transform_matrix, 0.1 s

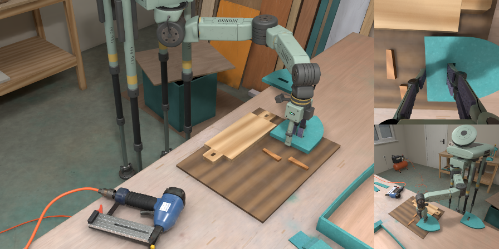R 804 154 35, -1 0 -100, -32 95 0, 44. Base. Camera 1560 -692 884, -70 40 -59, 50 87 0
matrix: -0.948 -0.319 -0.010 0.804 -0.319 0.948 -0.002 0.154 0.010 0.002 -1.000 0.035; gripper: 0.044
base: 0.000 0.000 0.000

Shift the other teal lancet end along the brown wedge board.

matrix: -0.948 -0.318 -0.003 0.803 -0.318 0.948 0.007 0.155 0.001 0.008 -1.000 0.031; gripper: 0.034
